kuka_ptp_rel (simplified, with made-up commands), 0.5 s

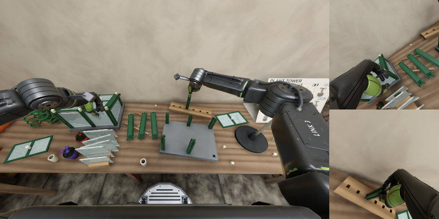R joints 87 27 -99 73 54 -65 74, 652 -168 168, 0 0 -100, 96 -28 0, 6, tips 15 32 124, 16 60 125, 7 44 71, -10 40 62, -21 39 56. L joints 102 80 -98 131 64 -69 56, 421 303 264, 0 0 -100, -100 0 0, 12, tips 15 -33 124, 24 -61 125, 6 -60 125, -10 -40 66, -21 -39 59. Torso joints 440. Base. Head 0 49. Camera 102 1 646, 66 0 -75, 0 -100 0

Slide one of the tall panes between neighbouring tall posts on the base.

R: PTP_REL {A1 0.84, A2 0.28, A3 0.53, A4 0.57, A5 0.60, A6 -0.97, A7 -0.52}
R: GRIP(0.0)
R: SET_middle({middle_x 0.1, middle_y 0.2, middle_z -4.2})
R: SET_ring({ring_x 0.2, ring_y 0.8, ring_z -4.1})
R: SET_little({little_x -1.0, little_y 0.7, little_z -2.6})
L: PTP_REL {A1 -1.35, A2 2.28, A3 -0.65, A4 0.79, A5 -1.70, A6 1.22, A7 0.10}
L: GRIP(12.0)
